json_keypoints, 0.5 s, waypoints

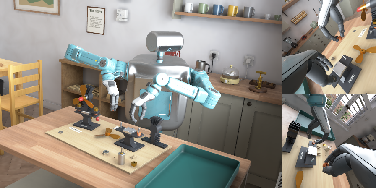R 499 -200 192, 0 0 -100, 90 43 0, 8, tips 15 35 125, 21 60 126, 4 56 125. L 526 -69 160, -2 -4 -100, -68 74 -2, 27, tips 15 -26 124, 22 -68 126, 4 -68 126. Base. Camera 1917 53 707, -95 -8 -29, -10 99 7
{"right": {"points": [499.4, -200.1, 311.7, 486.5, -206.2, 191.7, 512.1, -193.9, 191.7], "thumb": [14.6, 34.5, 124.8], "index": [20.7, 60.3, 126.0], "middle": [4.4, 55.6, 124.6]}, "left": {"points": [528.1, -65.1, 279.5, 510.2, -52.2, 159.2, 542.1, -86.8, 160.0], "thumb": [15.1, -25.6, 124.1], "index": [21.6, -67.9, 125.9], "middle": [3.8, -67.6, 125.6]}, "base": [0.0, 0.0, 0.000]}

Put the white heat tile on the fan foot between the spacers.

{"right": {"points": [499.4, -200.1, 311.7, 490.3, -204.4, 191.7, 508.4, -195.8, 191.7], "thumb": [16.6, 46.3, 121.5], "index": [19.9, 48.6, 122.1], "middle": [4.1, 53.8, 123.5]}, "left": {"points": [440.0, -134.0, 250.6, 429.5, -113.2, 130.5, 440.0, -159.6, 130.9], "thumb": [14.9, -25.8, 124.1], "index": [21.6, -68.0, 125.9], "middle": [3.8, -67.6, 125.5]}}
